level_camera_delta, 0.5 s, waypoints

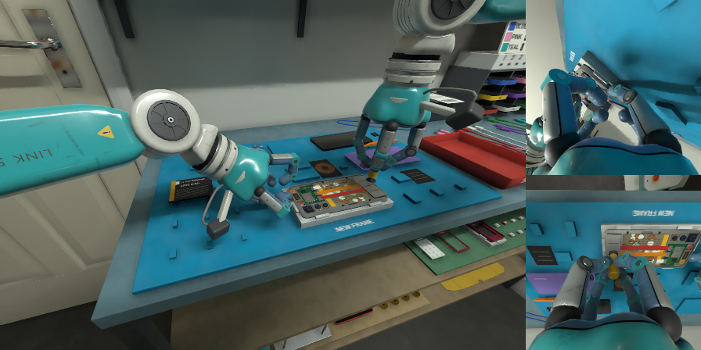R 195 182 297, -1 100 -3, -88 1 48, 7, tips 0 -10 123, 10 0 122, 0 10 122, -10 0 123. L 40 228 266, 73 65 21, -62 76 -19, 5, tips 0 0 123, 19 0 91, 0 -19 91, -19 0 91. Base. Head -27 35. Camera 260, 0 57 82, 100 0 0

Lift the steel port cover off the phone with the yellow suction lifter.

R500517501499499499493t500523484i469500475m500469475r531500475 L505501501500500499501t500500501i500500500m500500501r500500500 E500500
